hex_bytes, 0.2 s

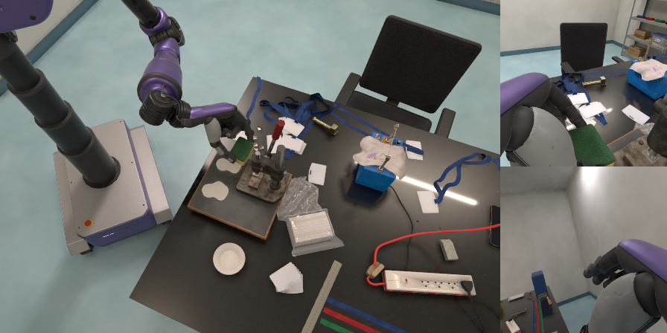R -594 675 280, 87 48 9, 33 -43 -84, 168, tips 26 -19 216, 37 182 218, 7 183 219, -22 184 213, -49 181 180. L -30 1034 651, 51 77 -39, -61 0 -79, 51, tips 26 -26 218, 26 -131 220, 11 -76 127, -17 -70 114, -37 -68 103. Camera 1169, 0 88 48, 100 0 0

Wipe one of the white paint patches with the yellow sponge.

7FF80180080080080000080080080080080080080080080080080080080080080077A8A08268237F9813C99800800800800800800800800800800800800800800800
